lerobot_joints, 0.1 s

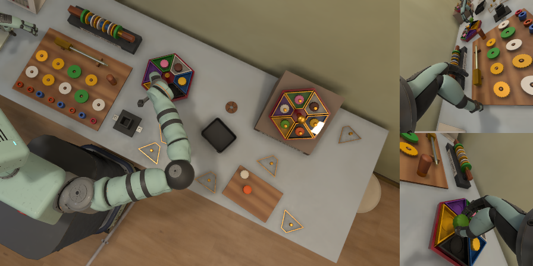R joints 100 78 -90 106 103 -44 23, 575 -201 95, -1 -1 -100, 76 65 -1, 29, tips 13 19 104, 20 60 105, 5 61 105. L joints 49 92 -25 104 135 -75 -13, 511 336 148, 0 0 -100, -55 84 0, 68, tips 13 1 104, 20 -79 105, 6 -80 105. Torso joints 150. Base. Camera 304 -505 1279, 15 5 -99, 46 -89 2
{"right_j1.pos": 100.2, "right_j2.pos": 77.9, "right_j3.pos": -90.3, "right_j4.pos": 106.0, "right_j5.pos": 103.0, "right_j6.pos": -44.4, "right_j7.pos": 22.5, "right_grip.pos": 37, "right_thumb_x.pos": 13.2, "right_thumb_y.pos": 18.7, "right_thumb_z.pos": 104.1, "right_index_x.pos": 19.7, "right_index_y.pos": 60.1, "right_index_z.pos": 104.8, "right_middle_x.pos": 5.4, "right_middle_y.pos": 61.4, "right_middle_z.pos": 104.9, "left_j1.pos": 48.6, "left_j2.pos": 91.5, "left_j3.pos": -25.2, "left_j4.pos": 103.7, "left_j5.pos": 135.0, "left_j6.pos": -75.0, "left_j7.pos": -12.6, "left_grip.pos": 84, "left_thumb_x.pos": 12.6, "left_thumb_y.pos": 0.7, "left_thumb_z.pos": 104.3, "left_index_x.pos": 20.2, "left_index_y.pos": -79.3, "left_index_z.pos": 105.0, "left_middle_x.pos": 5.8, "left_middle_y.pos": -79.6, "left_middle_z.pos": 104.9, "t1.pos": 150.3, "forward.pos": 0.0, "left.pos": 0.0, "turn_left.pos": 0.0}

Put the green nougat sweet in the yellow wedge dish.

{"right_j1.pos": 97.3, "right_j2.pos": 75.1, "right_j3.pos": -90.2, "right_j4.pos": 104.2, "right_j5.pos": 100.7, "right_j6.pos": -41.4, "right_j7.pos": 20.6, "right_grip.pos": 19, "right_thumb_x.pos": 12.9, "right_thumb_y.pos": 24.7, "right_thumb_z.pos": 102.8, "right_index_x.pos": 20.0, "right_index_y.pos": 57.7, "right_index_z.pos": 104.5, "right_middle_x.pos": 5.3, "right_middle_y.pos": 58.6, "right_middle_z.pos": 104.1, "left_j1.pos": 48.5, "left_j2.pos": 91.6, "left_j3.pos": -25.2, "left_j4.pos": 103.7, "left_j5.pos": 135.1, "left_j6.pos": -74.9, "left_j7.pos": -12.6, "left_grip.pos": 84, "left_thumb_x.pos": 12.6, "left_thumb_y.pos": -0.1, "left_thumb_z.pos": 104.3, "left_index_x.pos": 20.2, "left_index_y.pos": -78.8, "left_index_z.pos": 105.0, "left_middle_x.pos": 5.7, "left_middle_y.pos": -79.8, "left_middle_z.pos": 104.9, "t1.pos": 150.4, "forward.pos": 0.1, "left.pos": 0.0, "turn_left.pos": 0.0}
